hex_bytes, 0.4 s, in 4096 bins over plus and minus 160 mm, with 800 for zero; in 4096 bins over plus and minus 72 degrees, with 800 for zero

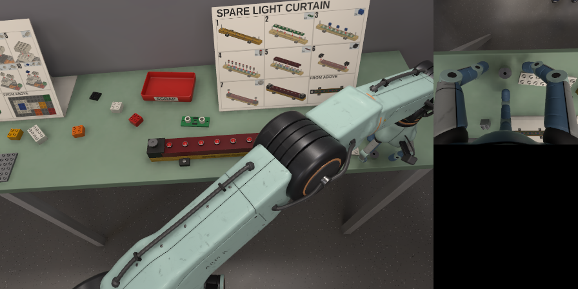R 380 688 388, 0 100 1, -87 0 49, 66, tips 0 -42 146, 35 20 146, -35 20 147. Base. Camera 722, -6 85 53, 100 7 0

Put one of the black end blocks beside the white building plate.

80A84053B8027FD81D7DB800800800800800800800800800800800800
